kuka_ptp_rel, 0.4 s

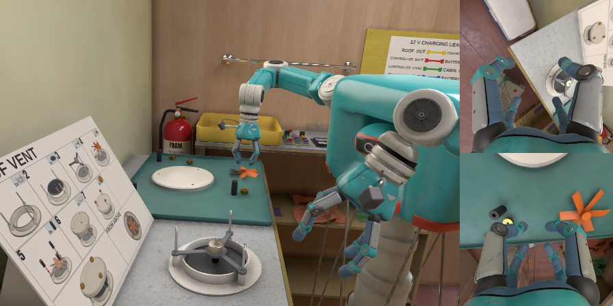R joints 42 94 -46 138 -92 80 37, 307 -364 97, 2 0 -100, -94 -33 -1, 42, tips 0 -27 123, 27 0 123, 0 28 123, -27 0 123. L joints 49 80 -32 130 -100 79 61, 436 292 190, 42 -19 -89, 91 5 42, 90, tips 0 52 124, 51 0 123, 0 -51 123, -51 0 123. Torso joints 388. Base. Camera 727 672 454, -32 -90 -29, -95 31 6

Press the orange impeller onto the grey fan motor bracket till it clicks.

R: PTP_REL {A1 -12.14, A2 21.12, A3 -5.10, A4 -1.09, A5 4.58, A6 -21.76, A7 -8.44}
R: GRIP(41.6)
L: PTP_REL {A1 0.08, A2 -0.07, A3 -0.04, A4 0.00, A5 -0.03, A6 0.08, A7 0.06}
L: GRIP(90.0)
